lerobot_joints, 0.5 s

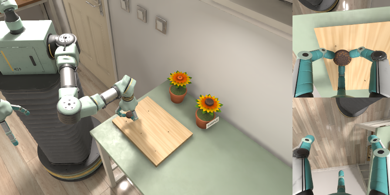R joints 99 5 -75 90 -130 134 127, 450 43 302, 0 0 -100, 0 100 0, 142, tips 0 -82 147, 71 41 147, -71 41 147. L joints 83 5 103 126 71 102 -9, 238 501 71, 0 0 -100, -91 42 0, 38, tips 0 30 133, 22 -13 131, -22 -12 132. Torso joints 369. Base. Camera 986 568 1066, -66 2 -75, 3 100 0
{"right_j1.pos": 99.3, "right_j2.pos": 5.4, "right_j3.pos": -75.1, "right_j4.pos": 89.6, "right_j5.pos": -130.2, "right_j6.pos": 133.9, "right_j7.pos": 127.1, "right_grip.pos": 100, "right_thumb_x.pos": 0.0, "right_thumb_y.pos": -81.8, "right_thumb_z.pos": 146.7, "right_index_x.pos": 70.7, "right_index_y.pos": 40.8, "right_index_z.pos": 146.7, "right_middle_x.pos": -70.7, "right_middle_y.pos": 40.8, "right_middle_z.pos": 146.7, "left_j1.pos": 82.8, "left_j2.pos": 4.8, "left_j3.pos": 102.6, "left_j4.pos": 126.4, "left_j5.pos": 71.4, "left_j6.pos": 102.3, "left_j7.pos": -9.0, "left_grip.pos": 26, "left_thumb_x.pos": 0.0, "left_thumb_y.pos": 29.6, "left_thumb_z.pos": 132.6, "left_index_x.pos": 21.8, "left_index_y.pos": -12.9, "left_index_z.pos": 131.1, "left_middle_x.pos": -22.5, "left_middle_y.pos": -11.7, "left_middle_z.pos": 131.6, "t1.pos": 369.2, "forward.pos": 0.0, "left.pos": 0.0, "turn_left.pos": 0.0}

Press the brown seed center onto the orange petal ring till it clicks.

{"right_j1.pos": 99.6, "right_j2.pos": 5.4, "right_j3.pos": -75.0, "right_j4.pos": 89.5, "right_j5.pos": -130.0, "right_j6.pos": 134.1, "right_j7.pos": 126.9, "right_grip.pos": 100, "right_thumb_x.pos": 0.0, "right_thumb_y.pos": -81.8, "right_thumb_z.pos": 146.7, "right_index_x.pos": 70.7, "right_index_y.pos": 40.8, "right_index_z.pos": 146.8, "right_middle_x.pos": -70.7, "right_middle_y.pos": 40.8, "right_middle_z.pos": 146.8, "left_j1.pos": 93.7, "left_j2.pos": 20.2, "left_j3.pos": 93.1, "left_j4.pos": 111.2, "left_j5.pos": 56.8, "left_j6.pos": 102.2, "left_j7.pos": -7.6, "left_grip.pos": 16, "left_thumb_x.pos": 0.0, "left_thumb_y.pos": 16.5, "left_thumb_z.pos": 126.5, "left_index_x.pos": 5.6, "left_index_y.pos": -3.0, "left_index_z.pos": 120.9, "left_middle_x.pos": -3.7, "left_middle_y.pos": -2.6, "left_middle_z.pos": 119.5, "t1.pos": 366.6, "forward.pos": 0.0, "left.pos": 0.0, "turn_left.pos": 0.0}
